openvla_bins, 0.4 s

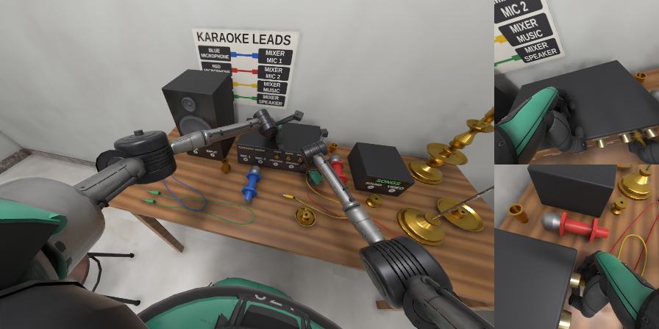R 261 36 725, -24 18 95, 85 52 12, 4, tips 16 32 106, 19 58 108, 7 46 62, -10 43 56, -22 42 51. L 150 -89 706, 39 63 67, -6 74 -67, 23, tips 15 -19 109, 17 -71 109, 6 -43 74, -10 -41 66, -21 -39 60. Base. Head 14 45. Camera 593, -1 -67 -74

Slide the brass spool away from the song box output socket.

128 128 127 128 128 128 52 128 122 128 126 138 127 128 127 135 128 126 133 129 126 132 128 126 125 128 128 128 12 129 121 125 129 132 126 128 128 126 128 128 126 128 128 126 128 128 128 128 128
